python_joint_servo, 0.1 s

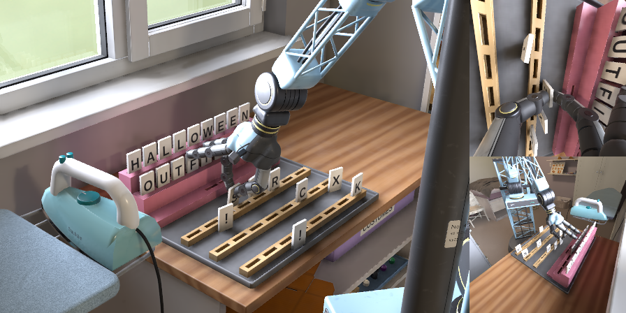R joints -3 36 18 110 -3 16 -23, 733 247 66, 28 25 -93, 70 61 38, 2, tips 0 -9 175, 30 127 155, 0 16 179, -30 127 155. Torso joints 425. Camera -621 545 823, 88 -19 -44, -20 -98 2
arm.servo_j([-0.044, 0.624, 0.313, 1.920, -0.047, 0.273, -0.408])
arm.gripper.move(0.002)
arm.move_thumb(0.000, -0.009, 0.175)
arm.move_index(0.030, 0.127, 0.155)
arm.move_middle(0.000, 0.016, 0.179)
arm.move_ring(-0.030, 0.127, 0.155)
torso.move(0.425)

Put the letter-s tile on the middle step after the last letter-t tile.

arm.gripper.move(0.000)
arm.move_thumb(0.000, 0.002, 0.170)
arm.move_index(0.030, 0.127, 0.154)
arm.move_middle(0.000, 0.006, 0.176)
arm.move_ring(-0.030, 0.127, 0.154)
